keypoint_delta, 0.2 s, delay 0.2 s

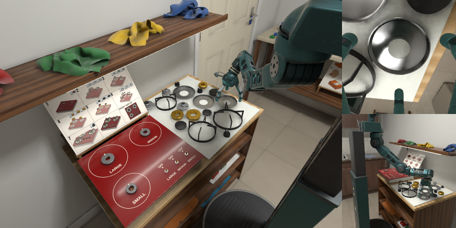R 304 772 997, 0 100 0, 92 0 40, 135, tips 0 -77 153, 66 38 152, -66 38 152. Base. Camera 834, -4 67 74, 100 6 0

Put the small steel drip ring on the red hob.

R500534500497501497506501501t500500500i500501500m500501500 B500500500
